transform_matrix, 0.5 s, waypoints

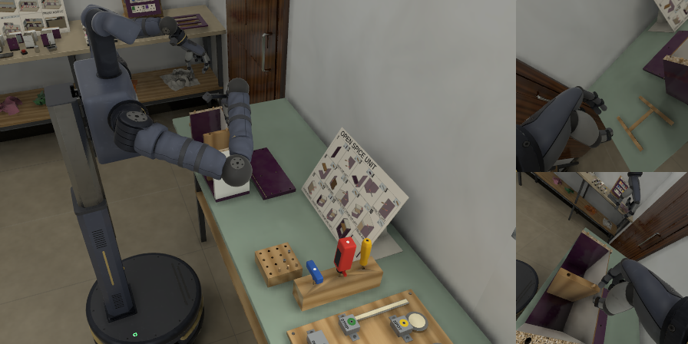R 430 -54 1140, 0 0 -100, 13 99 0, 8, tips 15 30 124, 15 63 125, 6 44 75, -10 41 66, -22 39 60. L 440 360 1160, 0 0 -100, -97 26 0, 36, tips 15 -21 124, 23 -72 125, 6 -72 125, -10 -40 66, -22 -39 60. Base. Camera -46 -1446 2086, 31 72 -63, 92 -39 1
right matrix: -0.992 0.129 0.002 0.430 0.129 0.992 0.002 -0.054 -0.002 0.002 -1.000 1.140; gripper: 0.008; thumb: 0.015 0.030 0.124; index: 0.015 0.063 0.125; middle: 0.006 0.044 0.075; ring: -0.010 0.041 0.066; little: -0.022 0.039 0.060
left matrix: -0.257 -0.966 -0.004 0.440 -0.966 0.257 -0.002 0.360 0.003 0.003 -1.000 1.160; gripper: 0.036; thumb: 0.015 -0.021 0.124; index: 0.023 -0.072 0.125; middle: 0.006 -0.072 0.125; ring: -0.010 -0.040 0.066; little: -0.022 -0.039 0.060
base: 0.000 0.000 0.000

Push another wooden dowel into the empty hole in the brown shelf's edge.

right matrix: -0.962 0.274 0.004 0.419 0.274 0.962 -0.001 -0.241 -0.004 0.000 -1.000 1.127; gripper: 0.007; thumb: 0.016 0.031 0.124; little: -0.021 0.039 0.060
left matrix: -0.257 -0.966 -0.003 0.439 -0.966 0.257 -0.002 0.360 0.002 0.002 -1.000 1.161; index: 0.023 -0.071 0.125; ring: -0.010 -0.041 0.065; little: -0.021 -0.039 0.060
